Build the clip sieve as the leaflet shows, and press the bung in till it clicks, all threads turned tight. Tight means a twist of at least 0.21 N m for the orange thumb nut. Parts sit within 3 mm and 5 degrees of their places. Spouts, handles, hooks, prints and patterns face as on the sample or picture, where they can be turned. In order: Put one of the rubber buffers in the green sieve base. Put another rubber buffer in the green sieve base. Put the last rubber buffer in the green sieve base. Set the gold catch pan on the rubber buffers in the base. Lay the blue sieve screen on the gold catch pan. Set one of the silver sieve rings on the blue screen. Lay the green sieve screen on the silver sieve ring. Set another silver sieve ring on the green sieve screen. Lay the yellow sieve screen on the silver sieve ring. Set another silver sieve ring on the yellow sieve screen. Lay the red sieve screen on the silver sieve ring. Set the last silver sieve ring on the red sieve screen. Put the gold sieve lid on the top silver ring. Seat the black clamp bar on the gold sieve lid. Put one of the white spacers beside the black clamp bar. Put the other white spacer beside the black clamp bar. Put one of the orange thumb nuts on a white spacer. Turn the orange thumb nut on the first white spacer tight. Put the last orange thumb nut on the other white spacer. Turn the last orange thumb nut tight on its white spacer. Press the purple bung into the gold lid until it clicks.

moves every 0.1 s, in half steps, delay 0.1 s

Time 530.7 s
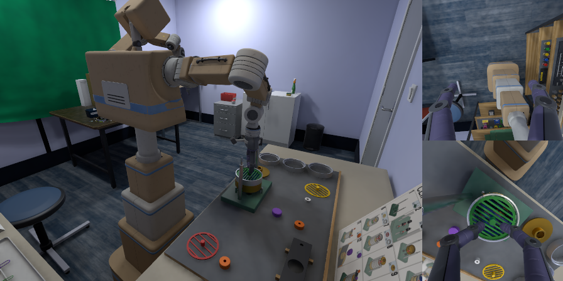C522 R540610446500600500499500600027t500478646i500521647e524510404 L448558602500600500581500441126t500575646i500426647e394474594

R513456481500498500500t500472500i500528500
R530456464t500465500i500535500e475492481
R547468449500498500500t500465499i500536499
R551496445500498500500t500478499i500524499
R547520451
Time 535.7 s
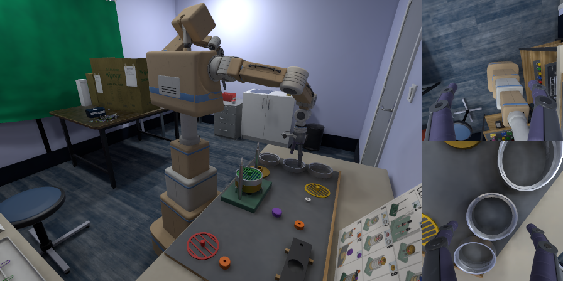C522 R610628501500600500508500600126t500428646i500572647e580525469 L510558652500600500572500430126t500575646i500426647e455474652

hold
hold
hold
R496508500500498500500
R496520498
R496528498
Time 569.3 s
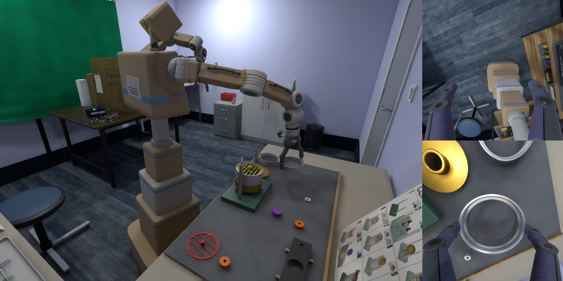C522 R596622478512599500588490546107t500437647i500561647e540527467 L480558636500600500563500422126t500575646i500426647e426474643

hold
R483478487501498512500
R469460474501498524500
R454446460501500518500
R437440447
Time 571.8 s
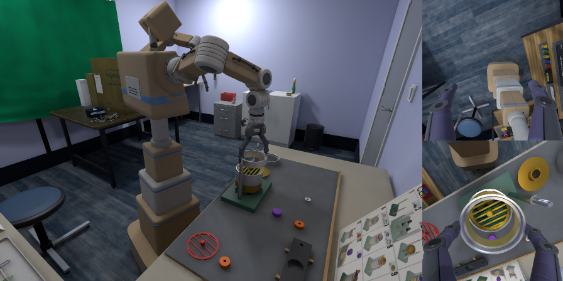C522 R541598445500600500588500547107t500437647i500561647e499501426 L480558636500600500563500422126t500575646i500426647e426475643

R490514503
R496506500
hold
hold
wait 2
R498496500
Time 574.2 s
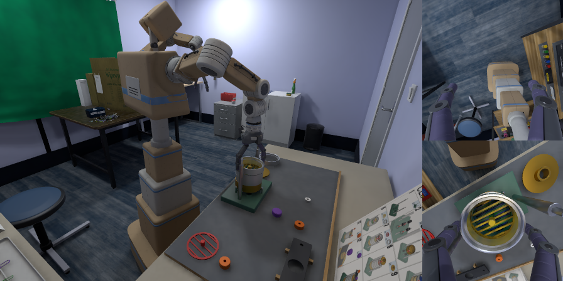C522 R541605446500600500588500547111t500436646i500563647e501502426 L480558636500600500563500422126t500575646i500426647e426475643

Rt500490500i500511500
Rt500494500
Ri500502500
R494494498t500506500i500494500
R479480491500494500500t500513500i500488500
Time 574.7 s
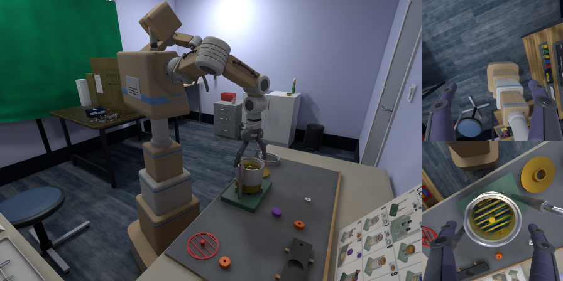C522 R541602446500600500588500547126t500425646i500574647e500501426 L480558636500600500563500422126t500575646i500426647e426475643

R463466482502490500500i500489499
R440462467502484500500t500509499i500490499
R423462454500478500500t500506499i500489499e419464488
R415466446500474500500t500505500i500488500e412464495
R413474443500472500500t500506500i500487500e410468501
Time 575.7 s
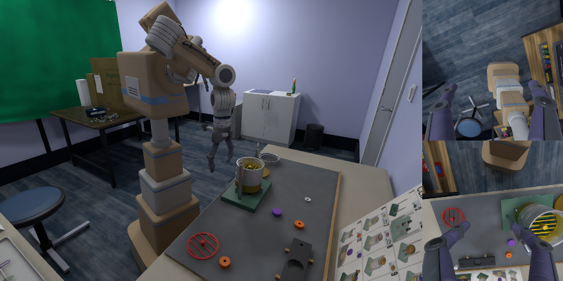C522 R506594418500600501561499579068t500453646i500537646e463490424 L480558636500600500563500422126t500575646i500426647e426475643

R468552424498474500500t500508500i500488500e520520491
R474558419498472500500t500511500i500490500e531526488
R476558417498472500500t500512500i500495500
R476562417498472500500t500512500i500496500
R476562419498472500500t500512500
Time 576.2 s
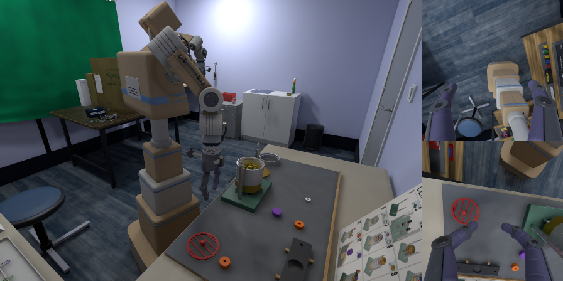C522 R499608399500600501542499591040t500466646i500523646e468497421 L480558636500600500563500422126t500575646i500426647e426475643

R478562423498472498500t500503499i500493499e527574489
R480558429498474498500t500504500i500499500e522584491
R485546445498480500500t500504499i500495499e522578497
R492534462496488500500t500510497i500490496e514568501
R497524482498494500500t500501500i500502500e506556506
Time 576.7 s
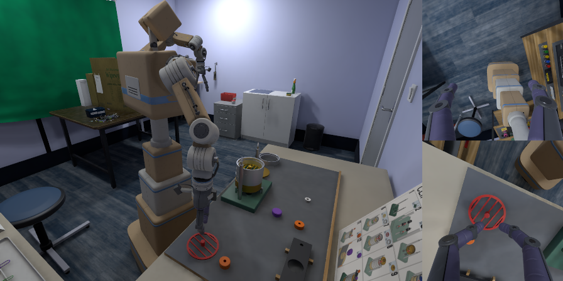C522 R493626378500600501517499598022t500479645i500517646e475521419 L480558636500600500563500422126t500575646i500426647e426475643

R496516496e506534506
Re506518502
hold
Ri500502501
hold
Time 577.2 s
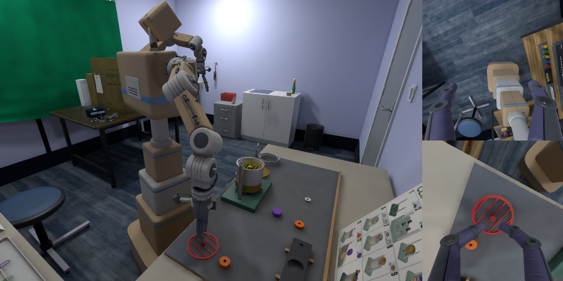C522 R493629376500600501516499599025t500479646i500520646e476525419 L480558636500600500563500422126t500575646i500426647e426475643

R498500500
R496516500
R496532502498498498500
R496536502
R496530502
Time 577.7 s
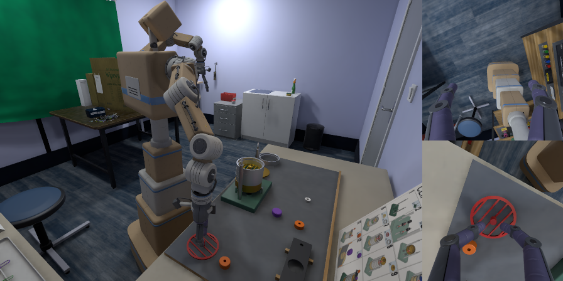C522 R493634376500600500515500599026t500479646i500521647e476530420 L480558636500600500563500422126t500575646i500426647e426475643

R498516504e529548514
Re521526509
hold
hold
Rt500504500i500495500
hold
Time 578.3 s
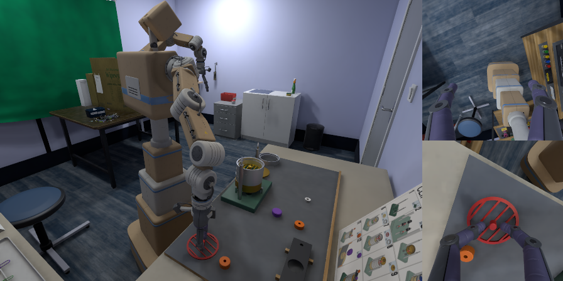C522 R493638376500600500515500599026t500479646i500521647e480539423 L480558636500600500563500422126t500575646i500426647e426475643

Rt500504500i500495500
Rt500504500i500495500
Rt500504500i500495500
Rt500504500i500495500
Rt500504500i500494500
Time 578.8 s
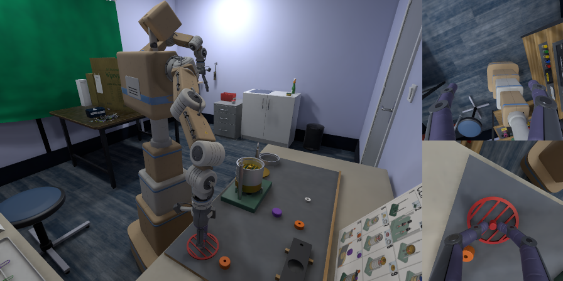C522 R493638376500600500515500599013t500485646i500514647e480539423 L480558636500600500563500422126t500575646i500426647e426475643

Rt500502499i500495498
Rt500507497i500488494
Rt500512494i500481490
R496494502500502500500t500513494
R499482510500506500500i500482492
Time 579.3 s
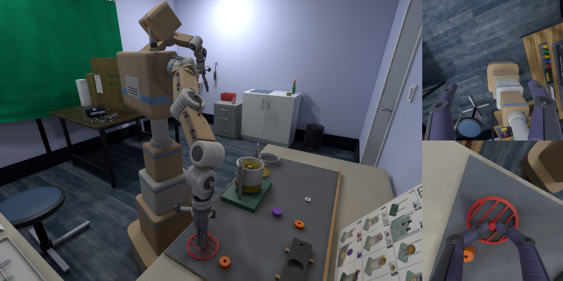C522 R493638376500600500515500599008t500487645i500511646e480539423 L480558636500600500563500422126t500575646i500426647e426475643

R501466518502510500500
R504448534502518500500
R511434548500526500500
R515424559500532500500e430452498
R518426571502536500500e450446499
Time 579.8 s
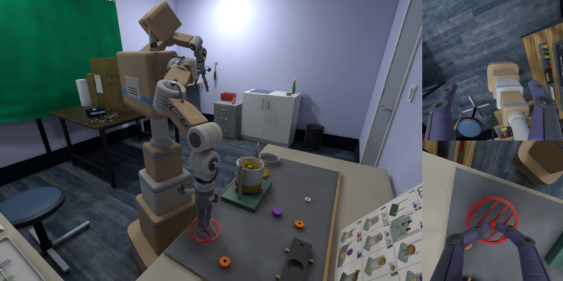C522 R495625384500600499532501595008t500487645i500511646e466531420 L480558636500600500563500422126t500575646i500426647e426475643

R520434583502538500500e468438498
R523442591502538500500e480438499 Le500498498
R523448593502538498500e492440500 Le502500498
R523450593504538498500e508436502
R521448595504538500500e518434501
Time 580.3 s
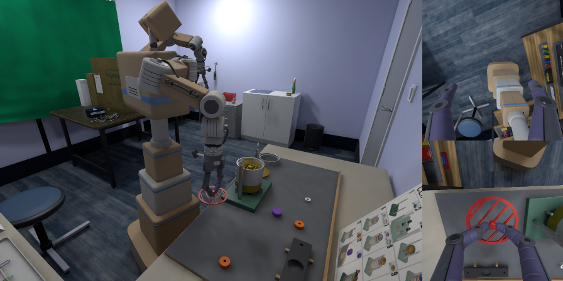C522 R502609407500600498563502578008t500487645i500511646e456515420 L480558636500600500563500422126t500575646i500426647e426475643

R521448597504538500500e526442503
R525448599504536500500
R529452595504534500500e540466502
R537454592504536500500e558464503
R547460590504538500500
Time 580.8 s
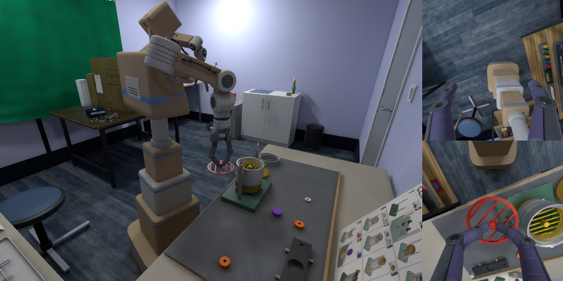C522 R510595432500600498585501553008t500487645i500512646e463500421 L480558636500600500563500422126t500575646i500426647e426475643

R562472571504538500500
R577486548504536500500e593490509
R586500528502536500500
R585512512500532500500
R570518502502524498500
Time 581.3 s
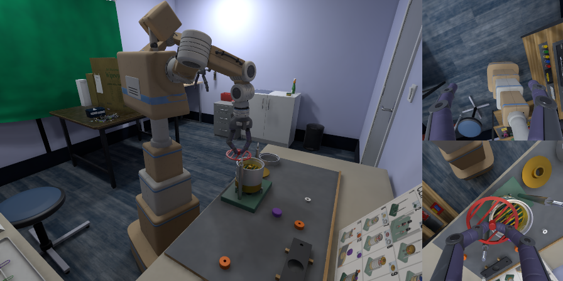C522 R533592446499600500598501519008t500487645i500512646e491498423 L480558636500600500563500422126t500575646i500426647e426475643

R550520495500516498500
R522516495500508498500
R504512498
R498506500500500498500
hold
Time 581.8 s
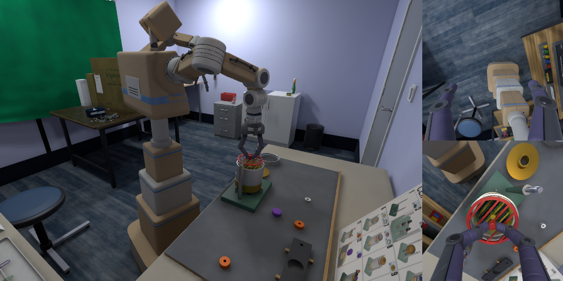C522 R540597446500600500599500511008t500487645i500512646e497501425 L480558636500600500563500422126t500575646i500426647e426475643

hold
hold
R498510500500502500500
R498522500500504500500
R498524500
R498520500
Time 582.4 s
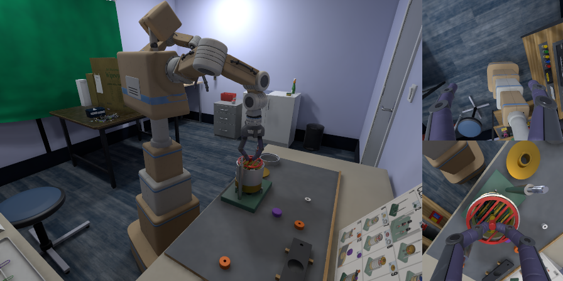C522 R540600446500600500600500509008t500487645i500512646e499503425 L480558636500600500563500422126t500575646i500426647e426475643

R496510500
hold
hold
R498496500t500506498i500490497
R498490500t500500499i500499500
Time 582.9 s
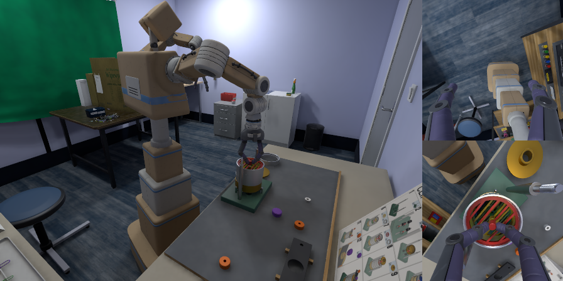C522 R540603446500600500600500509008t500487645i500512646e499503425 L480558636500600500563500422126t500575646i500426647e426475643

R498478500t500498500i500502500
R496470500t500496500i500504500
R496476500t500492500i500509499
hold
Rt500496501i500505500
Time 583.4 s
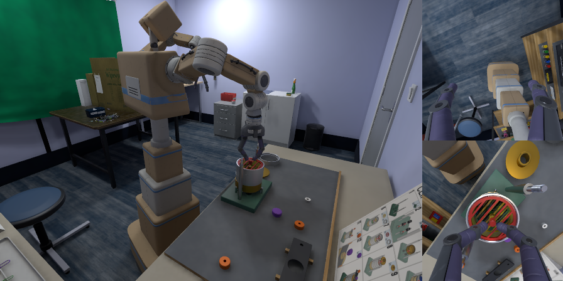C522 R540598446500600500600500510018t500482645i500516647e498502425 L480558636500600500563500422126t500575646i500426647e426475643

hold
R498494502t500494500i500507500
R501480514t500482500i500519500
R507466528500498500500t500471500i500530500
R519470549500494500500t500465500i500536500e535494516
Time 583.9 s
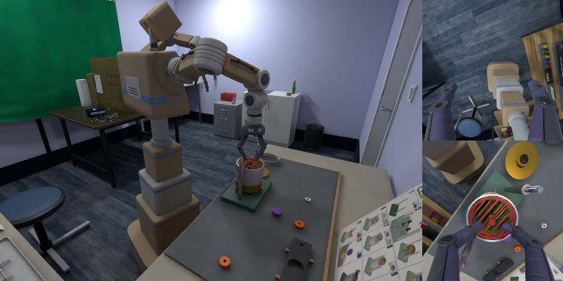C522 R541597447500600500600500509041t500471646i500528647e498502425 L480558636500600500563500422126t500575646i500426647e426475643

R528486567500492500500t500468500i500534500e556498527
R532512572498488500500i500522499e568516532
R534536574500486500500t500490499e572546534
R536552574502486500500e568566534
R536554570500486498500
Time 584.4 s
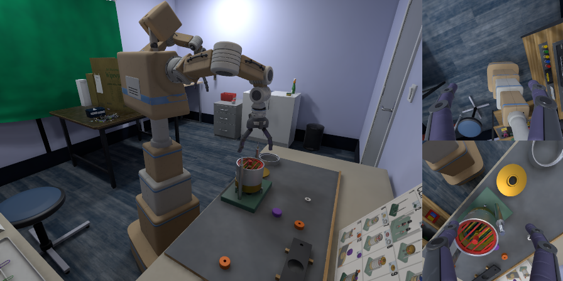C522 R549597464499600500598501518125t500428646i500570647e512506432 L480558636500600500563500422126t500575646i500426647e426475643

R536552572500486498500t500501500
R538546574500486498500t500501500
R540538576500484498500e552570567
R540532578500484498500e550548573
R542528580500486498500e548530580
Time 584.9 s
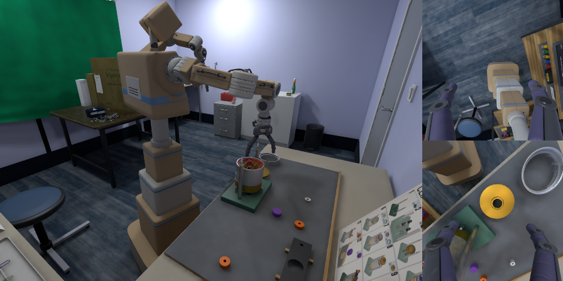C522 R561613486499600500594501533126t500428646i500571647e531528450 L480558636500600500563500422126t500575646i500426647e426474643

R544526582500486498500e547520588
R546524582500486498500e543512596
R546524580500486498500e537506600
R544524576500486498500e529508603
R538524570500488498500
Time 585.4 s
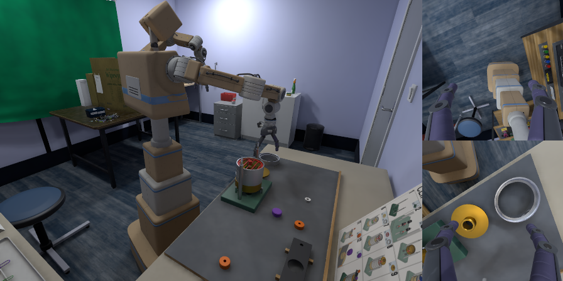C522 R573620506499600500590501544126t500428646i500571647e540531470 L480558636500600500563500422126t500575646i500426647e426474643

R529522555500492498500
R520518537500494496500
R507516518
R498512504
hold
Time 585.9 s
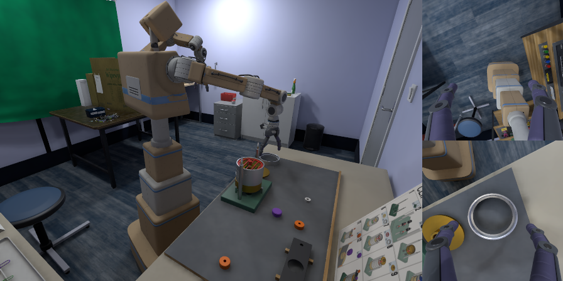C522 R581627519500600499586500551126t500428646i500571647e542535489 L480558636500600500563500422126t500575646i500426647e426474643

hold
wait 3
R494496500
hold
R494496498
hold
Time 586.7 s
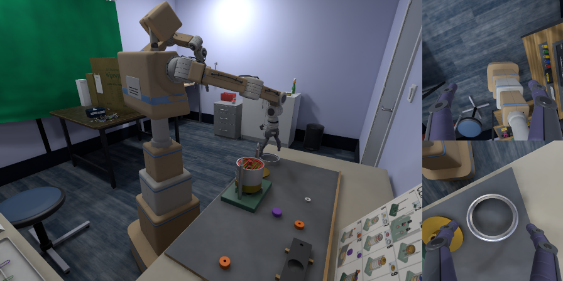C522 R581628519500600500586500551126t500428646i500571647e542535489 L480558636500600500563500422126t500575646i500426647e426474643

hold
R494508500
R494520498
R496528498
R496530498
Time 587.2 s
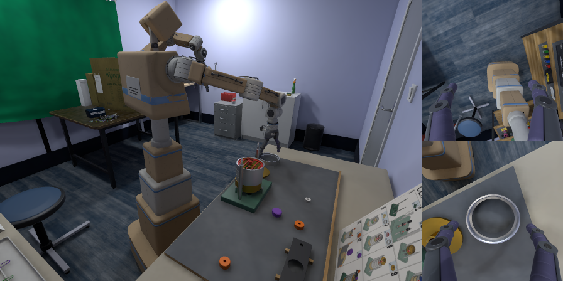C522 R581630519500600500586500551126t500428646i500571647e542537490 L480558636500600500563500422126t500575646i500426647e426474643

R496524500502500500500
R496516498
R494506500500500500500
hold
hold
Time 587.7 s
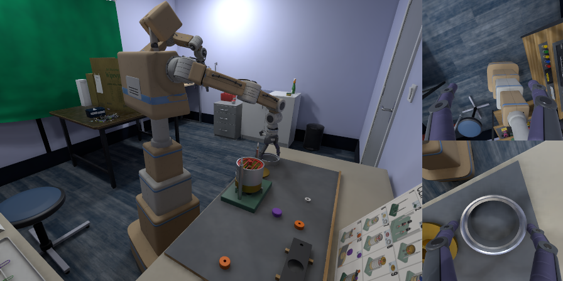C522 R581637519500600500586500551126t500428646i500571647e541540494 L480558636500600500563500422126t500575646i500426647e426474643

hold
Rt500512500i500488500
hold
Rt500510500i500489500
Rt500501500i500499500
Rt500501502i500491502
Rt500507503i500482503
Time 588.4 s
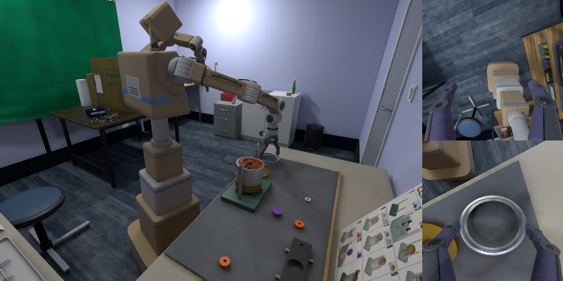C522 R581637519500600500586500551109t500437646i500563646e541540494 L480558636500600500563500422126t500575646i500426647e426474643

Rt500512503i500478503
hold
R492490496t500516501i500478501
R488476493
R473462485t500515501
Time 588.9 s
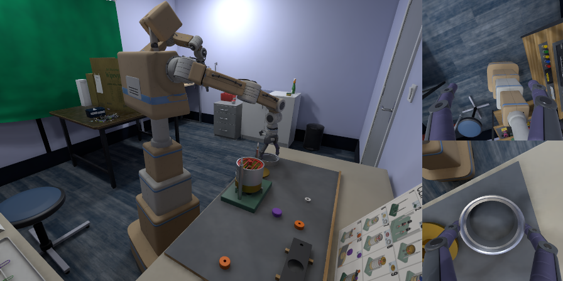C522 R580636518500600500586500551107t500437647i500561647e541539490 L480558636500600500563500422126t500575646i500426647e426474643

R457450474
R442450459
R429458448
R423470438
R420486430e474476417
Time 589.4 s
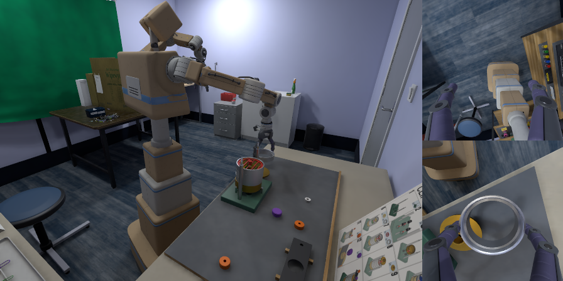C522 R569626510501600500586499551107t500437647i500561647e539534470 L480558636500600500563500422126t500575646i500426647e426474643

R420498430
R420502430
R419500438
R415490448
R414470465
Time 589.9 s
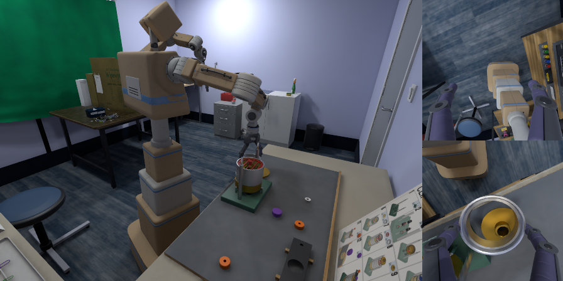C522 R545625490501600500586499551107t500437647i500561647e528526445 L480558636500600500563500422126t500575646i500426647e426475643

R417448478
R427430484500502502500
R441418477500504502500
R460416462500504502500
R477420441500506502500
